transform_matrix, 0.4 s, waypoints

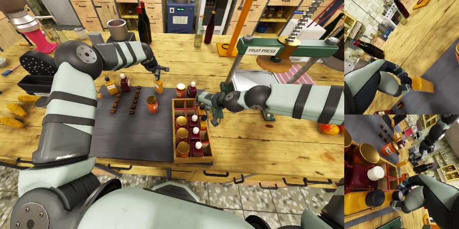R 518 -42 142, 26 -2 -97, 54 83 13, 31, tips 13 17 104, 20 60 105, 5 60 105, -9 35 49. L 684 230 136, 0 0 -100, -99 -15 0, 17, tips 12 -22 104, 20 -52 106, 6 -52 105, -8 -34 52. Base. Head 13 56. Camera 125 16 620, 55 12 -83, 22 -98 0
right matrix: -0.803 0.536 0.259 0.518 0.552 0.834 -0.016 -0.042 -0.225 0.130 -0.966 0.142; gripper: 0.031; thumb: 0.013 0.017 0.104; index: 0.020 0.060 0.105; middle: 0.005 0.060 0.105; ring: -0.009 0.035 0.049
left matrix: 0.148 -0.989 -0.001 0.684 -0.989 -0.148 -0.002 0.230 0.001 0.001 -1.000 0.136; gripper: 0.017; thumb: 0.012 -0.022 0.104; index: 0.020 -0.052 0.106; middle: 0.006 -0.052 0.105; ring: -0.008 -0.034 0.052
base: 0.000 0.000 0.000
head: 0.222 0.971

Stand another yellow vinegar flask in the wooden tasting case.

right matrix: -0.803 0.536 0.260 0.518 0.551 0.834 -0.016 -0.042 -0.225 0.130 -0.966 0.151; gripper: 0.034; thumb: 0.013 0.016 0.104; index: 0.020 0.062 0.105; middle: 0.005 0.062 0.105; ring: -0.009 0.033 0.055
left matrix: 0.148 -0.989 -0.001 0.684 -0.989 -0.148 -0.002 0.230 0.002 0.001 -1.000 0.144; gripper: 0.002; thumb: 0.014 -0.035 0.101; index: 0.018 -0.043 0.104; middle: 0.005 -0.048 0.103; ring: -0.008 -0.034 0.049
